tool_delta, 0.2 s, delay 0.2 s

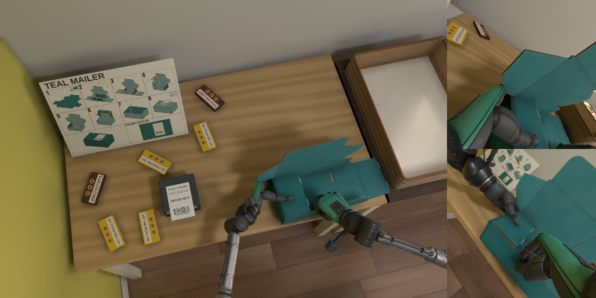R 308 1259 288, -6 99 10, -53 -12 84, 0, tips 15 41 124, 20 54 127, 4 51 123, -13 46 121, -28 49 109. L 199 1244 366, 95 25 18, 25 -25 -94, 85, tips 19 1 125, 21 -100 125, 4 -97 125, -12 -101 121, -27 -107 100. Base. Camera 2121, 0 93 37, 100 0 0

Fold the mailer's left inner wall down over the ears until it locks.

R500500500501500500500t504533483i499477490m500496498r501497499l500500500 L496501505499499500500t496500500i500501500m500501500r500501500l500503503 B500500500
